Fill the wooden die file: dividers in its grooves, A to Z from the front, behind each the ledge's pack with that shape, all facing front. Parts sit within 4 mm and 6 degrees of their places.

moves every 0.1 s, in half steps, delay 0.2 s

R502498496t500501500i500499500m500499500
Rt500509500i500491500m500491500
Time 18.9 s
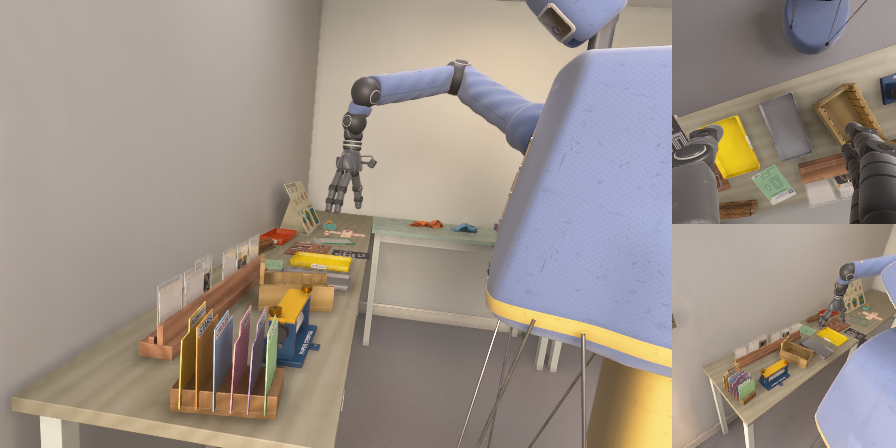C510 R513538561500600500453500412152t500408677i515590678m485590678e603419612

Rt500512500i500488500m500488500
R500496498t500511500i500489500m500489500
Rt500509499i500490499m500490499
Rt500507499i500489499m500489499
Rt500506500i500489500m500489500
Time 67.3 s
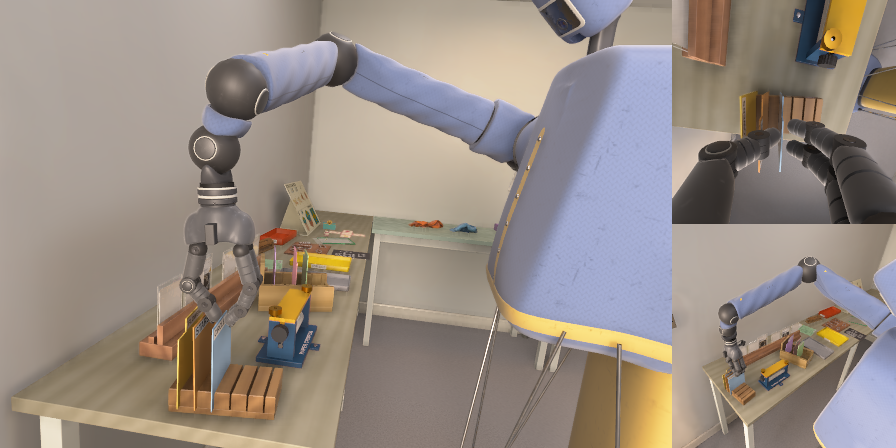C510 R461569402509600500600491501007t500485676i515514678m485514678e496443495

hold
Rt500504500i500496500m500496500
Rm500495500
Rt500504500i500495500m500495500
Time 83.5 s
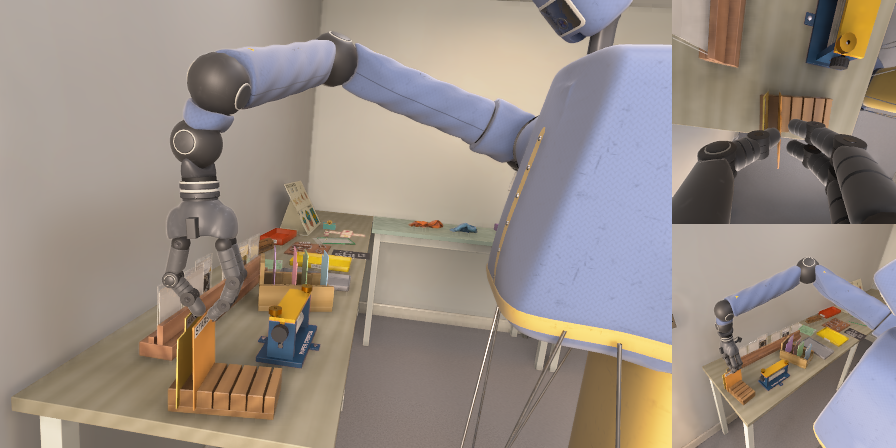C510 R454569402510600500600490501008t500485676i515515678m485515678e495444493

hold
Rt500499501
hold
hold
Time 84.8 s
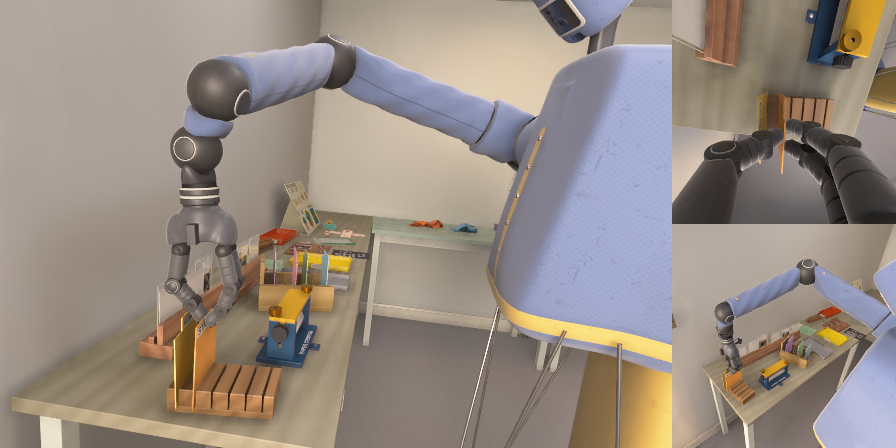C510 R454569402510600500600490501000t500488677i515510678m485510678e495444493

Rm500492497
R502494500
R502470500
R502440500
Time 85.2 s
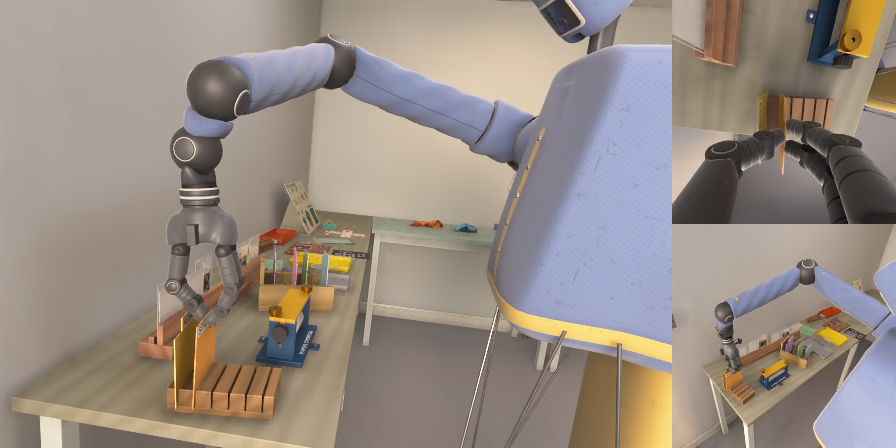C510 R454568402510600500600490500000t500490676i515510678m485510677e495444493

R502406498
R504382498e526430497
R504368500e532422493
R504374502e534424491
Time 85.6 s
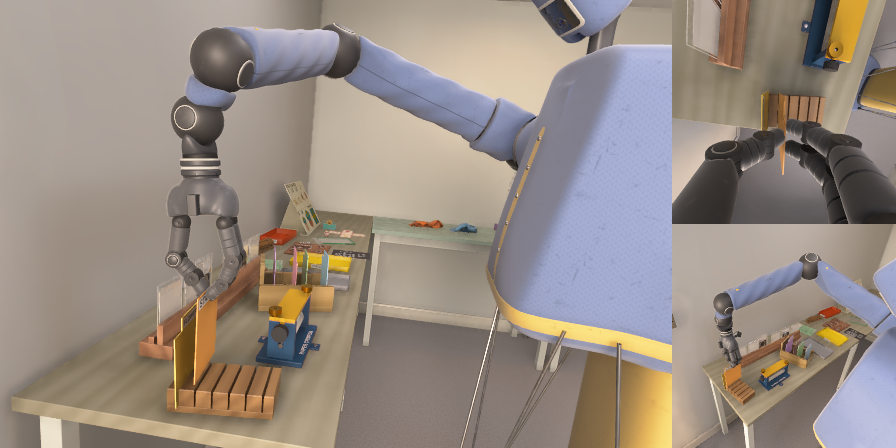C510 R454547402509600500600491501000t500490676i515510678m485510678e499433494

R504390512e542414495
R505410530e540422511
R511444562500498498500e527454551
R516474592498496498500e518478588
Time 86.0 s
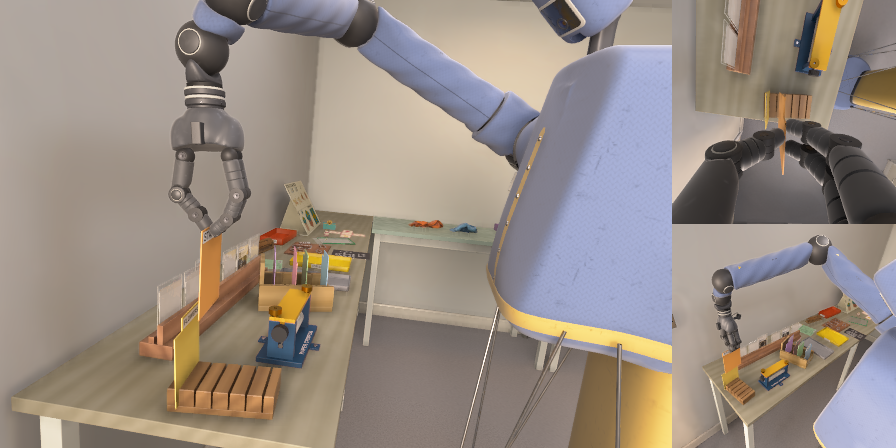C510 R455525407509600500600491501000t500490676i515510678m485510678e508415495

R516492616496494498500
R518496626496494500500
R523498630498494500500
R523498628500494498500e534492609
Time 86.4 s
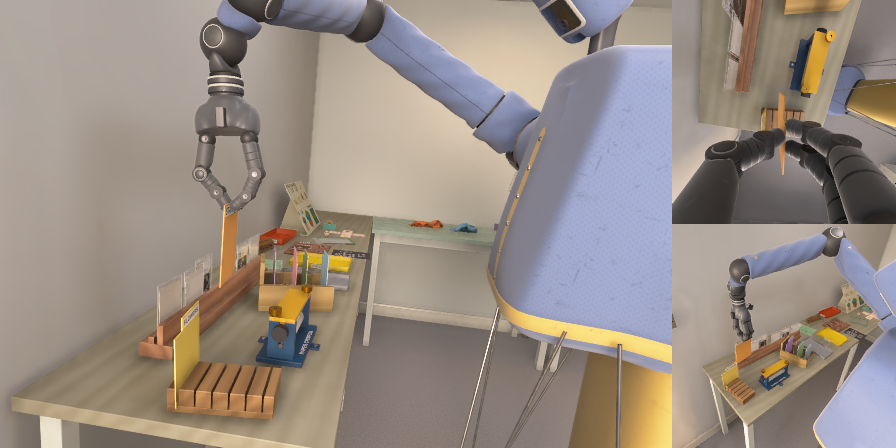C510 R458524428509600498599491504000t500490676i515510678m485510678e512411519

R520498626500494498500e538492605
R520496622498492498500e542494601
R520498626498492498500e546498601
R521498628498494498500e550500597
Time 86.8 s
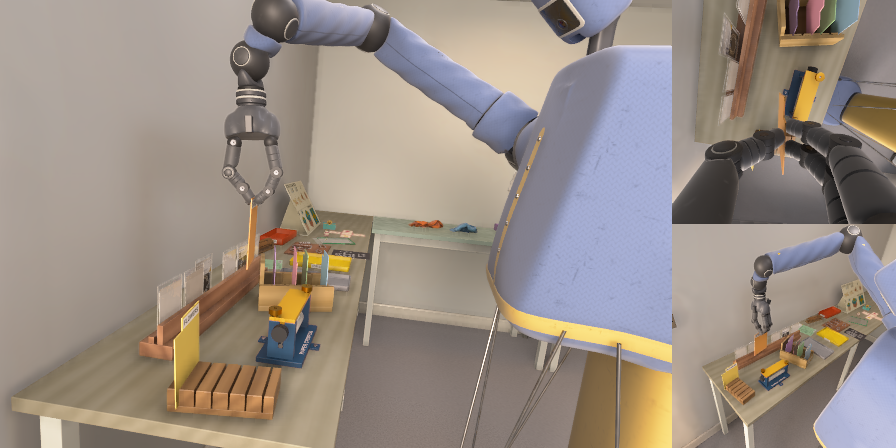C510 R462524456510599496599491510000t500490676i515510678m485510678e521409543

R518498626498494500500e552502591
R520496626500494500500e556502587
R520496624500494498500e556502581
R520496622498494498500e558504577
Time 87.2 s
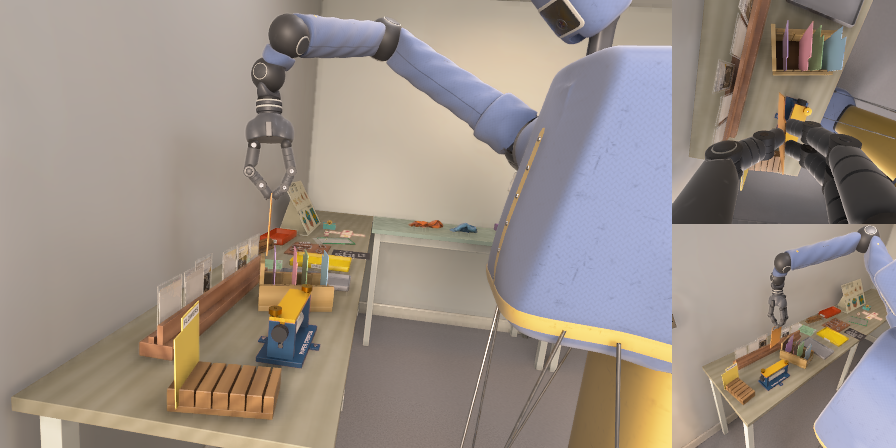C510 R467524487510599494598491515000t500490676i515510678m485510678e534409565

R518498620498494498500e557506571
R518504610500494500500e551510561
R514526586e531520549
R509554558500498500500e509534538
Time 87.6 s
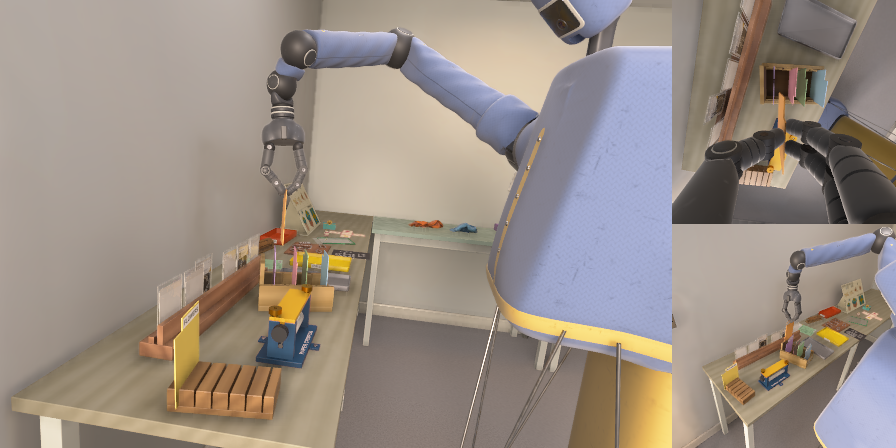C510 R471525513511599493598491520000t500490676i515510678m485510678e547410581

R505586530e484550524
R502602508502498500500e468562517
R500590498e466568517
R502566496
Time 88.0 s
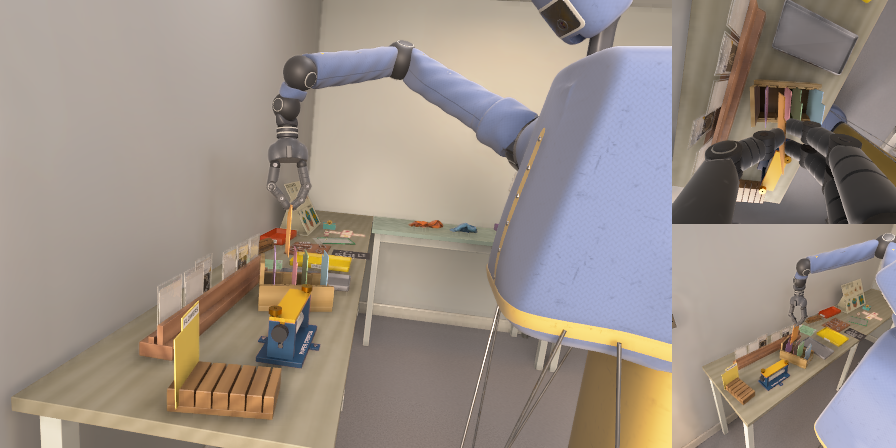C510 R471541519512599493597490521000t500490676i515510678m485510678e545419587

R504534498
R504510498
hold
hold
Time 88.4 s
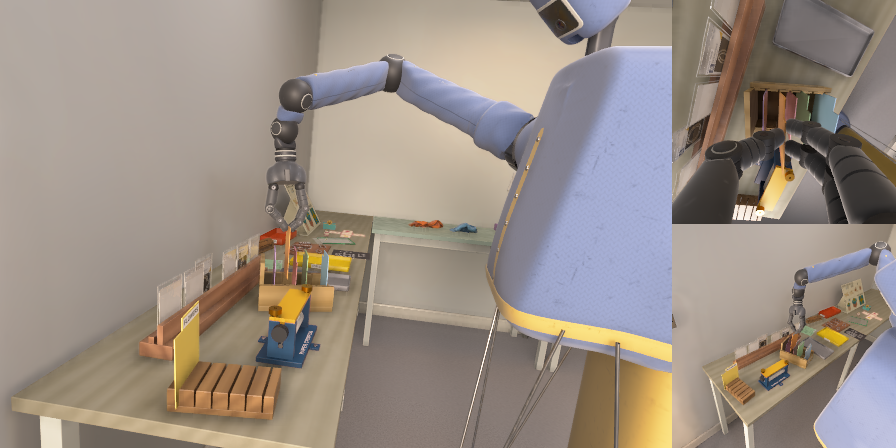C510 R471551519511599493597490521000t500490676i515510678m485510678e543426589

hold
hold
hold
hold
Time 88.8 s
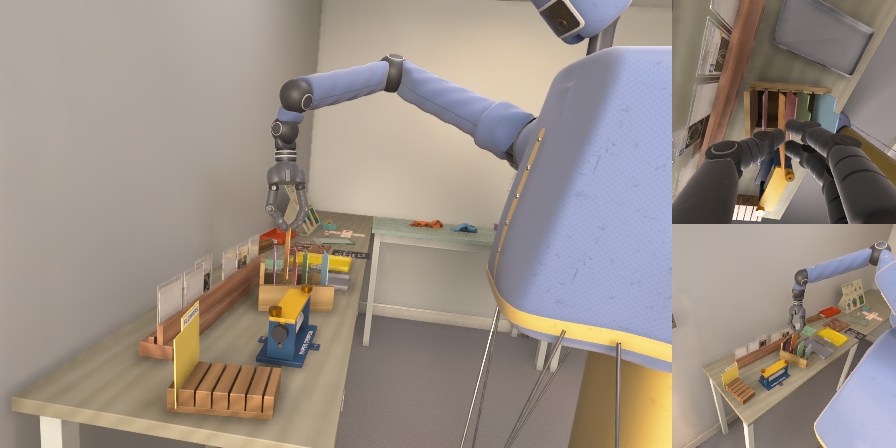C510 R471551519511599493597490521000t500490676i515510678m485510678e542426589

hold
hold
R502496494
hold
hold
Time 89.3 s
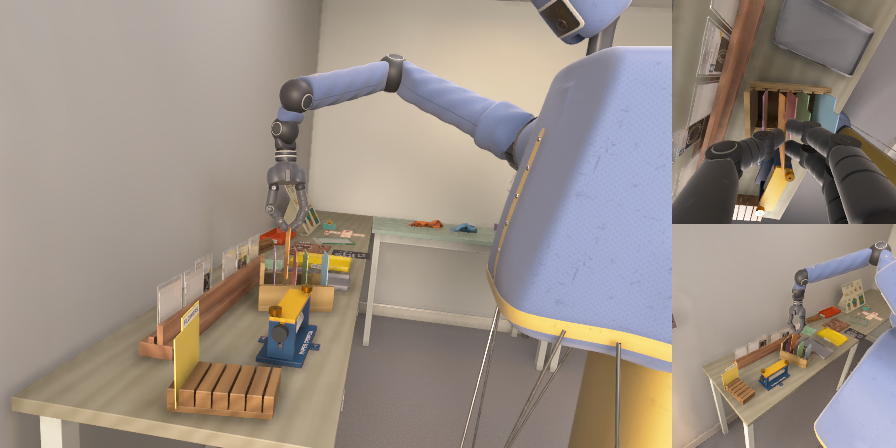C510 R471551519511599493597491521000t500490676i515510678m485510678e542426589

hold
R498500500500502500500
R494504500500504500500
R496508500500504500500
R500510500
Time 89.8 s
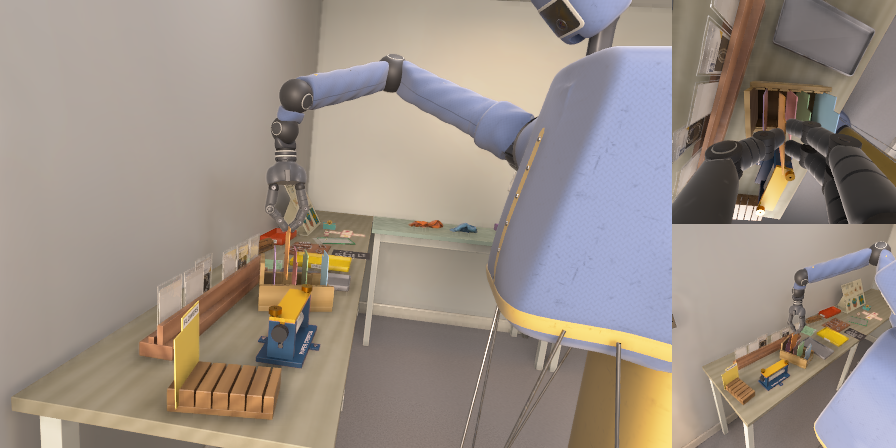C510 R471551519511599493598490520000t500490676i515510678m485510678e542427589

R502506502
R500504504
R500510502t500510496m500491496
R502516498
